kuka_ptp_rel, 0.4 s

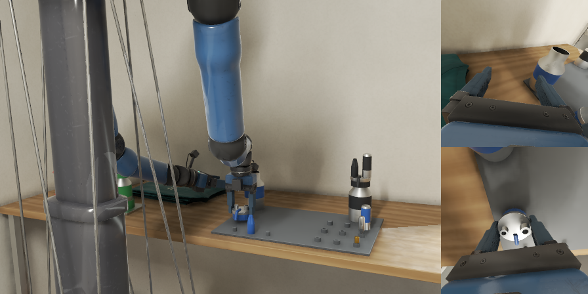R joints -22 19 68 0 -87 -165, 511 -39 884, 0 0 -100, 13 -99 0, 62. L joints 0 9 60 96 -30 74, 642 109 936, 83 -49 -26, -51 -86 0, 94. Torso joints 830. Base. Camera -775 -730 1338, 85 51 -16, 51 -86 -3

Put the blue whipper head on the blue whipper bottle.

R: PTP_REL {A1 0.57, A2 2.10, A3 9.21, A4 0.34, A5 -11.45, A6 8.14}
R: GRIP(51.3)
L: PTP_REL {A1 -0.92, A2 -1.93, A3 2.82, A4 -1.15, A5 0.95, A6 1.69}
